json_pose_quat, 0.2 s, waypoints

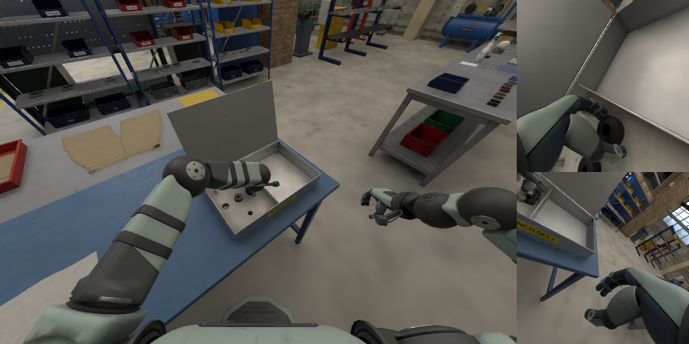R 401 -349 199, 1 0 -100, 100 -1 1, 31, tips 12 17 105, 20 61 105, 6 61 105, -8 34 55. L 592 31 42, 0 1 -100, -94 -34 0, 55, tips 13 -5 104, 20 -72 105, 5 -73 105, -8 -34 53. Base. Head 0 49. Camera 133 -3 685, 66 0 -75, 0 -100 0
{"right": {"position": [0.401, -0.349, 0.199], "rotation": [0.003, 0.709, 0.705, 0.002], "gripper": 0.031, "thumb": [0.012, 0.017, 0.105], "index": [0.020, 0.061, 0.105], "middle": [0.006, 0.061, 0.105], "ring": [-0.008, 0.034, 0.055]}, "left": {"position": [0.592, 0.031, 0.042], "rotation": [0.004, -0.819, 0.574, 0.005], "gripper": 0.055, "thumb": [0.013, -0.005, 0.104], "index": [0.020, -0.072, 0.105], "middle": [0.005, -0.073, 0.105], "ring": [-0.008, -0.034, 0.053]}, "base": [0.000, 0.000, 0.000], "head": [0.001, 0.849]}

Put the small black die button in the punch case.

{"right": {"ring": [-0.008, 0.034, 0.054]}, "left": {"position": [0.591, 0.031, 0.042], "rotation": [0.008, -0.819, 0.574, 0.005], "thumb": [0.013, -0.004, 0.104], "index": [0.020, -0.073, 0.105], "middle": [0.005, -0.072, 0.105], "ring": [-0.008, -0.033, 0.055]}}
